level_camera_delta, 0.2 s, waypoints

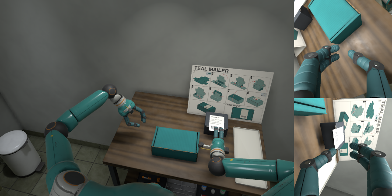R 290 860 704, 25 30 92, 8 -95 29, 30, tips 0 -24 145, 12 23 147, -12 23 147. L -82 859 805, 56 82 -12, -72 41 -56, 19, tips 0 20 145, 12 -16 146, -12 -16 146. Base. Camera 1791, -4 65 76, 100 6 0

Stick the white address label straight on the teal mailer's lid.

R500501500500500500499t500500500i500500500m500500500 L501500499501500501493t500499500i500501500m500500501 B500500500
